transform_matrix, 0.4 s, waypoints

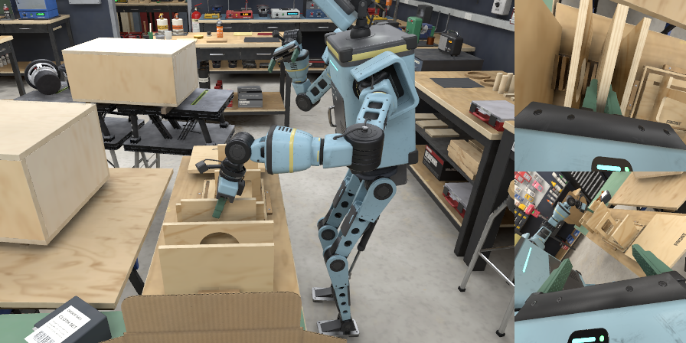R 293 -243 1215, 28 88 -38, 78 -44 -45, 110. L 511 531 982, 34 1 -94, 4 -100 0, 12. Base. Camera 399 1465 1606, 0 -88 -47, -100 0 0
right matrix: 0.564 0.776 0.282 0.293 0.168 -0.442 0.881 -0.243 0.809 -0.449 -0.380 1.215; gripper: 0.110
left matrix: 0.941 0.035 0.337 0.511 0.034 -0.999 0.009 0.531 0.337 0.003 -0.941 0.982; gripper: 0.012
base: 0.000 0.000 0.000

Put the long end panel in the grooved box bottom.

left matrix: 0.941 0.034 0.337 0.512 0.030 -0.999 0.017 0.531 0.337 -0.006 -0.941 1.135; gripper: 0.000
